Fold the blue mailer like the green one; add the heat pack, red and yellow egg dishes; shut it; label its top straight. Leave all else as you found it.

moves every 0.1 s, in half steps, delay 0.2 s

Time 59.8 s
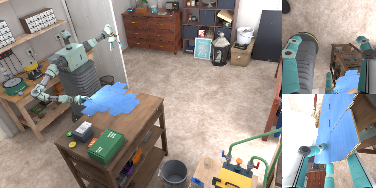C537 R331802651597522505477595522017t500482646i513508646m488509645e207768654 L387753826514599491599486504142t500582647i571459647m429459647e363726892

R494504504t500475500i525514500m475513500
R491502507t500475501i525514500m475514500
R482500519500506500500t500476501i525514500m475514500
R467498533500514500500t500473500i525514500m475514500e456548550 L500498500
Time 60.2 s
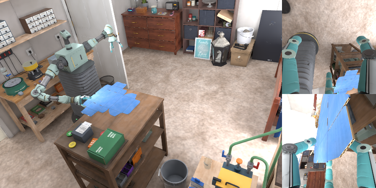C537 R331804652597522505477595522083t500448646i541524647m458524647e206769655 L387753826514599491599486504142t500582647i571459647m429459647e363726892

R456496544500520500500t500485500i517510500m484509500e443576579 L503500492497500501500
R449494545499522502500t500491499i510506499m490506499e442584594 L509502482494498504500
R456482537499518504500t500497499e454562579 L521506461491496507500
R468468522498510506500e471526545 L534510442487494512500
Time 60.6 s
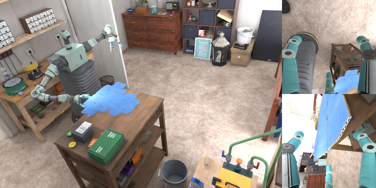C537 R326804656597522498479595524141t500420647i568539647m432539647e200776663 L387753825514599490599486504142t500582647i571459647m429459647e363726892

R485448507500500511500t500499500e489478494 L541514428484494513500
R496436499502492518500e505438451 L542514426484494513500
R518436498507492522500e531428426 L537512435485494512500
R538446501510496525500 L531508443485494512500
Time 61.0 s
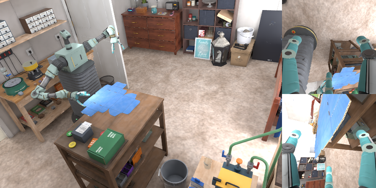C537 R319799661596527490477594525142t500417646i571541647m429541646e193782673 L393755816508598483599494508142t500582647i571459647m429459647e368724887

R548456503512500526500 L526508452486494510500
R548468503511502523500e579462435 L521506461491496507500
R545478504511504521500e580484451 L517504470493498506500
R545484506511506521500e586506463 L513502475494498504500
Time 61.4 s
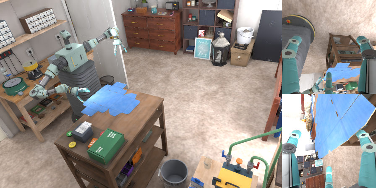C537 R325789661591542495461588529142t500418647i571541647m429541646e202771659 L399757804501597475599503512142t500582647i571459647m429459647e374723880

R547484506509506521500 L513504477494498504500
R548482509510506519500 L512502474492498504500
R551484519511506523500 L515504469492498505500
R556484538510506531500 L522506463490496509500
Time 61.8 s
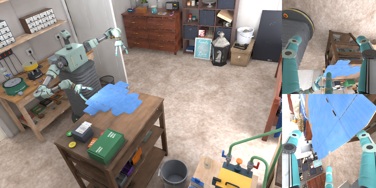C537 R335786662583556496449578538142t500418647i571541647m429541646e222771650 L403759797497596471599507514142t500582647i571459647m429459647e377723876

R560484556510508538500 L527508455490496511500
R562488580509508544500 L533510446489494513500
R560492609509508552500 L536512437487494512500
R558494632508506558500e719416519 L538512431486494514500
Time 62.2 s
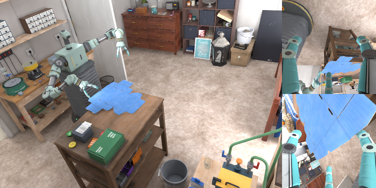C537 R346785670569572497437563545142t500418647i571541647m429541646e251771646 L407760789492593465598514515142t500582647i571459647m429459647e381724870

R557494640505506562500e711386535 L539514429484494515500
R555496640504506563500e699380562 L539514429484494515500
R556498638503508561500e684400591 L540514427484494515500
R550498625503508555500e657434607 L537512435486494514500
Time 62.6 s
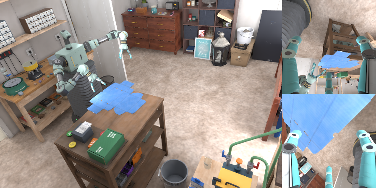C537 R356785691542591499422537550142t500418647i571541647m429541646e281758649 L414763778485589457596524517142t500582647i571459647m429459647e386725862

R542500605502506546500 L530510443489496513500
R525498571503502531500 L518504462493496508500
R510498536
L498496495
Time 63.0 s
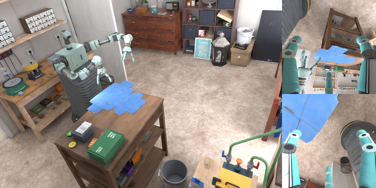C537 R366786717503600499416503555142t500418647i571541647m429541646e315742671 L422766764477582448591536518142t500582647i571459647m429459647e392729848

hold
hold
hold
hold
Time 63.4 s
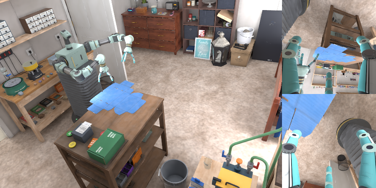C537 R366786719500600500416500555142t500418647i571541647m429541646e316742672 L422766762477582447591537518142t500582647i571459647m429459647e392729848

R499498497
hold
R497498497
hold
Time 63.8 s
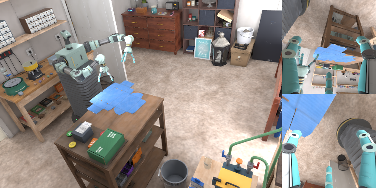C537 R366786719500600500416500555142t500418647i571541647m429541646e316742672 L423766763477582447591537518142t500582647i571459647m429459647e392729848

hold
hold
B502497500
B506488500
B512476500
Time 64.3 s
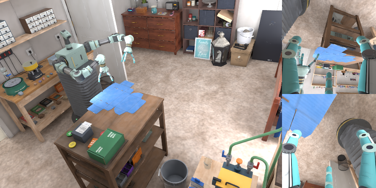C537 R366786719500600500416500555142t500418647i571541647m429541646e316742672 L423766763477582447591537518142t500582647i571459647m429459647e392729848

B518464500
R496500488 B523454500
B527448500
B529445500
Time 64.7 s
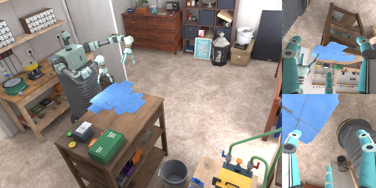C537 R366786710500600500416500555142t500418647i571541647m429541646e315742661 L422766753477582447591537518142t500582647i571459647m429459647e391729837

B529444500
B527446500
B524452500
B521460499
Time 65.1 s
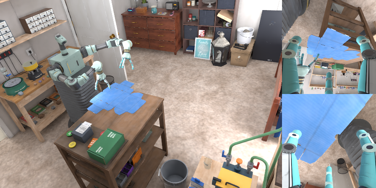C537 R364786682500600500416500555142t500418647i571541647m429541646e313742635 L420766726477582448591537518142t500582647i571459647m429459647e389729812

B516469499
B510480500
hold
hold
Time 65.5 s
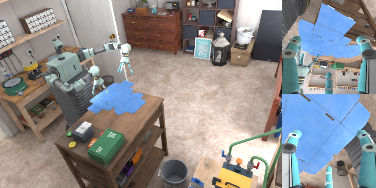C537 R361786662500600501416500555142t500418647i571541647m429541646e311742615 L418766705477582448591537518142t500582647i571459647m429459647e387729792

hold
hold
hold
hold
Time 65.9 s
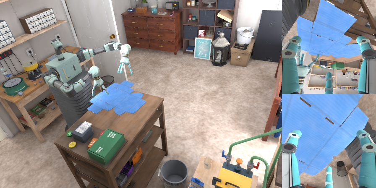C537 R361786661500600500416500555142t500418647i571541647m429541646e311742613 L418766705477582447591537518142t500582647i571459647m429459647e387729790

hold
hold
hold
hold
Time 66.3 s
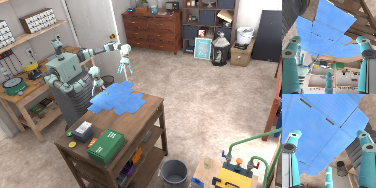C537 R361786660500600500416500555142t500418647i571541647m429541646e311742613 L418766704477582448591537518142t500582647i571459647m429459647e387729789

hold
R498500499
R510506502500502500500
R523514506500504500500
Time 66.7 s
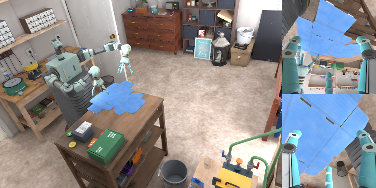C537 R362786661500600500416500555142t500418647i571541647m429541646e311742613 L418766705477582447591537518142t500582647i571459647m429459647e387729790

R538524512500508500500
R548532514500510500500
R552536515500510500500
R552536515501508498500
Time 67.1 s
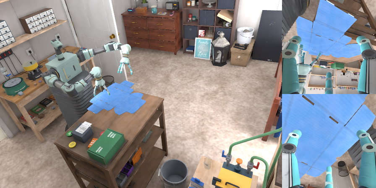C537 R367790662500600500418500558142t500418647i571541647m429541646e315744618 L418766704477582447591537518142t500582647i571459647m429459647e387729790

R543534511501508498500
R529530508
R510524502e508508514
R491516497e499506497
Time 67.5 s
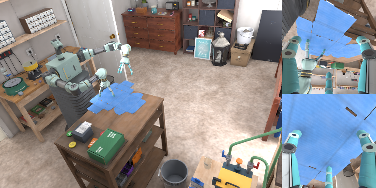C537 R376796665500600500421500562142t500418647i571541647m429541646e319747624 L418766704477582447591537518142t500582647i571459647m429459647e387729790

R465516485500494500500m500499500e484508475
R443516477500490500500
R426516469500486500500m502500501
R420516468502486501500
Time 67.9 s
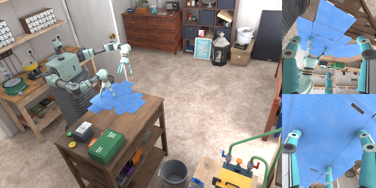C537 R375798664500600500421500561142t500417646i571542646m427541646e317747622 L418766705477582447591537518142t500582647i571459647m429459647e387729789

R429516472502488501500t500502501m503500502
R443516477501492498500i500499501m504501502
R462516486501494498500
R477516492t500503501m505501501
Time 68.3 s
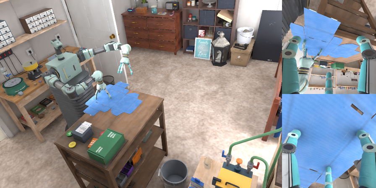C537 R363798659500600500416500554142t500416646i570541647m427540646e310747612 L417766704477582447591537518142t500582647i571459647m429459647e387729789

Rt500504501i501499500m505502501
hold
Rt500505502m505502501
R489514496t500506502m506502501
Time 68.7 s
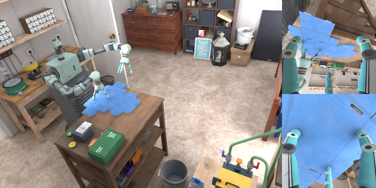C537 R361798658501600499415501553142t500416646i570541647m427540646e309747611 L418766705477582447591537518142t500582647i571459647m429459647e387729789

R489510496i502500499
R491506497t500506502
R491502497
Rt500506503m505500502
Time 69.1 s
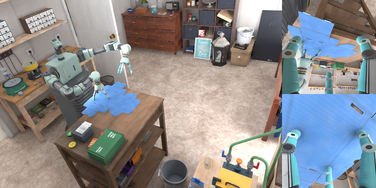C537 R360798658501600499415501553142t500417646i571541647m429542646e308747611 L418766704477582447591537518142t500582647i571459647m429459647e387729789

R492502497
hold
Ri499500500m503498501
Rt500504501m503498501
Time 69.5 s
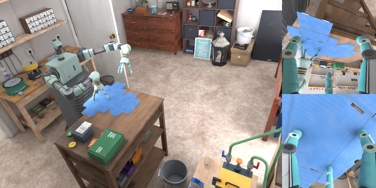C537 R360798658501600500415501553142t500419647i572541646m430543646e308747611 L418766704477582447591537518142t500582647i571459647m429459647e387729789

Rm503497502 L498498495499498502500t500496500i496502500m504502500
R494506498t500503501m502497502 L502506477495486509500t500488500i489506500m511506500
R494508500i499499501 L507516451489472519500t500488500i490506500m510506500
R496510500501502503500m502496502 L512528426483458534500t500490500i491506500m509506500
R496510500501504503500t500503501 L517534406478450543500t500493500i491506500m509506500
R496510499499506502500 L519538396475448550500t500495500i490506500m510506500
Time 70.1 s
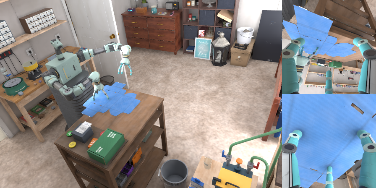C537 R360798658501600500415501553142t500419647i572541646m430543647e308748611 L418767700477579443587542524127t500572647i562464647m438464647e387731788

R496510500500506500500t500503501i497500502 L520538394476450555500t500495500i490505500m510505500
R496510500497506497500m501495501 L518538400476456555500t500494500i490505500m510505500
R493510502493504491500 L515538407479462552500t500493500i490505500m510505500
R493510502490504488500i495501501m499494500 L507540430484472537500t500492500i490506500m510506500
